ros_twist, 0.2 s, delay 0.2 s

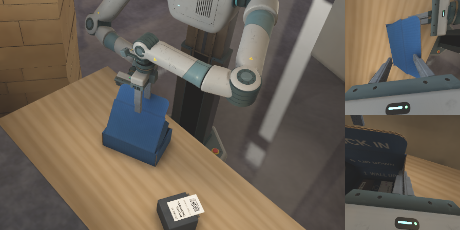R 512 -109 134, 92 10 -37, 9 -100 -2, 2. L 508 15 257, 0 0 -100, -99 -14 0, 72. Base. Camera 1376 526 1262, -63 -28 -72, -50 86 10

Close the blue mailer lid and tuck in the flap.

right_twist: {linear: {x: 0.000, y: 0.000, z: 0.000}, angular: {x: 0.00, y: 0.00, z: 0.00}}
right_gripper: {position: 0.000}
left_twist: {linear: {x: -0.012, y: -0.001, z: -0.085}, angular: {x: 0.00, y: 0.00, z: 0.00}}
left_gripper: {position: 0.072}
cmd_vel: {linear: {x: 0.000, y: 0.000}, angular: {z: 0.00}}
